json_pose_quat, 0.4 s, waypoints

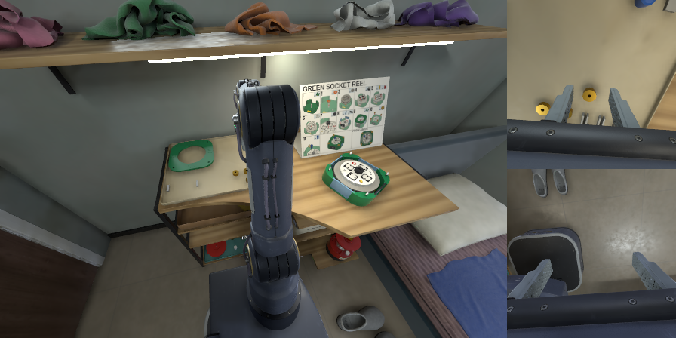R 328 -348 842, 0 0 -100, 0 -100 0, 110. L 85 624 856, 1 0 -100, 99 15 1, 48. Base. Head 78 47. Camera -13 79 1309, 14 67 -73, 98 -20 0
{"right": {"position": [0.328, -0.348, 0.842], "rotation": [0.001, -1.000, 0.000, 0.001], "gripper": 0.110}, "left": {"position": [0.085, 0.624, 0.856], "rotation": [0.004, 0.654, 0.757, 0.002], "gripper": 0.048}, "base": [0.000, 0.000, 0.000], "head": [1.370, 0.821]}

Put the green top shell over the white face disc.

{"left": {"position": [-0.057, 0.680, 0.846], "rotation": [-0.002, 0.690, 0.724, 0.001]}, "head": [1.369, 0.821]}
